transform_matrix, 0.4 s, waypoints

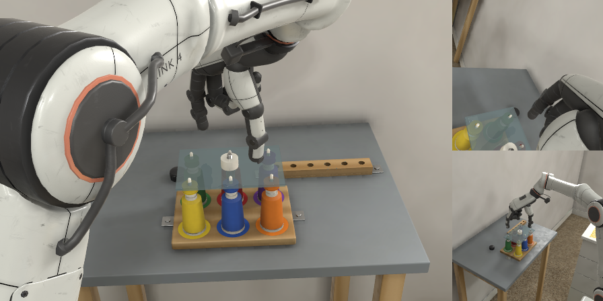R 649 -161 167, 1 2 -100, 72 69 2, 70, tips 22 3 177, 22 127 178, 9 61 105, -14 57 94, -30 55 85. Camera -87 -207 627, 83 6 -55, 4 -100 -5
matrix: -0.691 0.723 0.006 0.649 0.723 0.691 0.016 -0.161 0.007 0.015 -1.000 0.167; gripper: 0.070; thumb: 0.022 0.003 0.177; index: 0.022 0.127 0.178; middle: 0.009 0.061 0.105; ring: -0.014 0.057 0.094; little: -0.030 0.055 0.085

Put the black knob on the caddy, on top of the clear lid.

matrix: -0.721 0.693 0.002 0.674 0.693 0.721 0.016 -0.137 0.010 0.013 -1.000 0.178; gripper: 0.047; thumb: 0.022 0.018 0.177; index: 0.022 0.107 0.178; middle: 0.009 0.062 0.105; ring: -0.014 0.057 0.093; little: -0.030 0.056 0.084
